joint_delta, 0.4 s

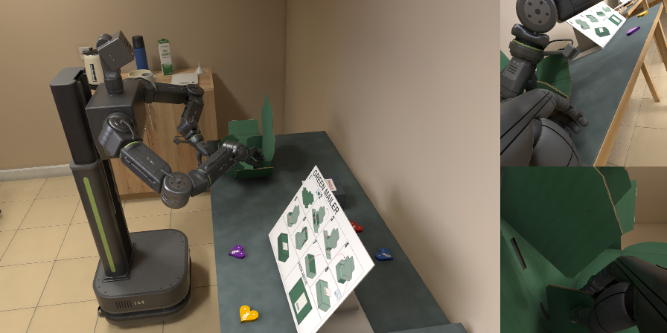R joints 57 46 -65 103 64 -40 -51, 584 -105 808, 67 0 -74, 0 100 0, 0, tips 13 35 104, 18 45 105, 3 44 105, -11 42 102, -24 41 92. L joints 69 34 -98 132 20 -55 76, 367 -60 788, 4 -31 -95, -72 65 -24, 50, tips 13 -8 104, 17 -71 105, 3 -71 105, -10 -71 102, -23 -73 92. Torso joints 595. Base. Camera 406 -1462 1662, 9 84 -53, 99 -12 -3

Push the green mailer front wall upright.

R499498499494504501496500t509527485i498483491m501493496r501495498l500501500 L536499511471555528480501t500500500i500500500m500499500r500500500l501502500 B500500500
